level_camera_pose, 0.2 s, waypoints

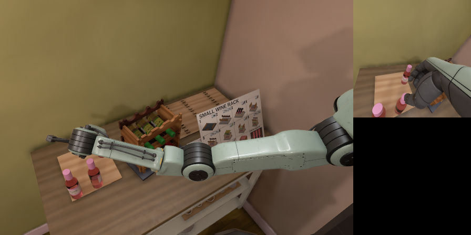R -307 739 563, -31 95 5, 14 0 99, 38, tips 19 28 148, 30 85 150, 8 85 150, -14 48 79. Base. Camera 1012, 4 70 72, 100 -6 0
R423685391469595505514500599038t500500500i500500500m500500500r500500500 B500500500

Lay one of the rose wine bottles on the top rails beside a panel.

R423690391469595505514500599038r500500499
